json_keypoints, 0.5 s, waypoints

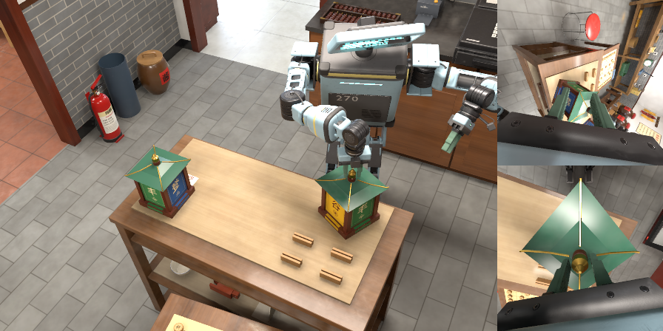R 562 -5 259, -1 0 -100, -21 98 1, 37. L 482 316 346, 57 -41 -71, 57 -41 71, 40. Base. Camera 1816 -20 1609, -67 -20 -72, -20 98 -9
{"right": {"points": [562.6, -5.9, 379.4, 567.9, -33.2, 259.2, 555.7, 22.5, 259.6]}, "left": {"points": [413.2, 365.4, 430.7, 499.0, 303.3, 366.9, 464.7, 328.0, 324.6]}, "base": [0.0, 0.0, 0.000]}

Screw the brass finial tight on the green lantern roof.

{"right": {"points": [562.6, -5.8, 379.2, 567.1, -30.7, 259.0, 556.3, 20.2, 259.3]}, "left": {"points": [413.2, 365.4, 430.7, 499.0, 303.3, 366.8, 464.6, 328.0, 324.6]}}
